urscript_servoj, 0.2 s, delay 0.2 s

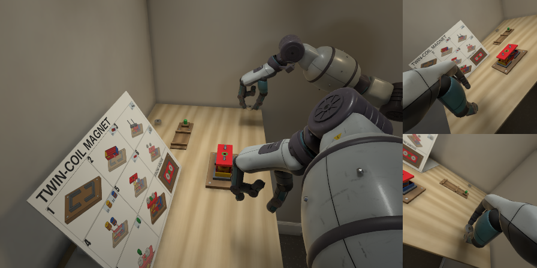R joints 15 45 14 114 46 -78 5, 592 -498 98, 1 -1 -100, 100 5 1, 12, tips 22 36 153, 23 81 155, 9 55 79. L joints 81 47 -81 137 35 -87 77, 520 59 153, 1 0 -100, -98 18 -1, 29, tips 22 -24 154, 22 -92 155, 9 -54 92. Torso joints 525. Base. Camera 523 478 570, 22 -81 -54, -96 -27 0
servoj([0.2640, 0.7818, 0.2402, 1.9875, 0.7971, -1.3608, 0.0853]) # right
rq_move(230) # right
set_thumb([0.022, 0.036, 0.153]) # right
set_index([0.023, 0.081, 0.155]) # right
set_middle([0.009, 0.055, 0.079]) # right
servoj([1.4200, 0.8256, -1.4218, 2.3958, 0.6114, -1.5170, 1.3412]) # left
rq_move(193) # left
set_thumb([0.022, -0.024, 0.154]) # left
set_index([0.022, -0.092, 0.155]) # left
set_middle([0.009, -0.054, 0.092]) # left
set_torso([0.525])
set_base([0.000, 0.000, 0.0000])

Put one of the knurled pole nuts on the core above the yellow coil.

servoj([0.4121, 0.7979, 0.0661, 2.0290, 0.9857, -1.4047, -0.1108]) # right
rq_move(255) # right
set_thumb([0.022, 0.044, 0.151]) # right
set_index([0.024, 0.072, 0.153]) # right
servoj([1.4225, 0.8266, -1.4196, 2.3979, 0.6129, -1.5181, 1.3411]) # left
rq_move(192) # left
set_index([0.021, -0.091, 0.155]) # left
set_middle([0.009, -0.055, 0.092]) # left
set_base([0.000, 0.000, 0.0001])
